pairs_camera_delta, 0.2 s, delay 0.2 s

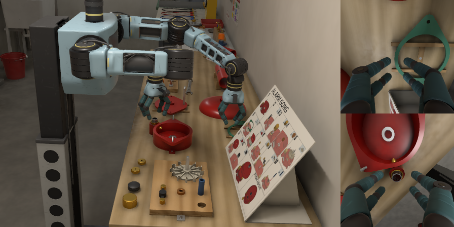R -62 -2 1554, -4 91 42, -82 21 -53, 53, tips 19 -34 131, 19 35 131, -19 34 131, -19 -34 131. L 244 25 1584, -4 91 41, 100 4 1, 24, tips 19 20 131, 19 -20 131, -19 -20 131, -19 20 131. Base. Camera 733, 4 -91 -41

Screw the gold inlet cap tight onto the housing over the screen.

R: position x=+55 y=+38 z=-104 rotation rx=-0.9 ry=+9.4 rz=+4.3 grip=+1 thumb thumb_x=+0 thumb_y=-1 thumb_z=+0 index index_x=+0 index_y=+0 index_z=+0 middle middle_x=+0 middle_y=+0 middle_z=+0 ring ring_x=+0 ring_y=+0 ring_z=+0 | L: position x=+0 y=+1 z=-1 rotation rx=+0.2 ry=+0.0 rz=+0.0 grip=+1 thumb thumb_x=+0 thumb_y=+0 thumb_z=+0 index index_x=+0 index_y=+0 index_z=+0 middle middle_x=+0 middle_y=+0 middle_z=+0 ring ring_x=+0 ring_y=-1 ring_z=+0 | base forward=+0 left=+0 turn_left=+0.0
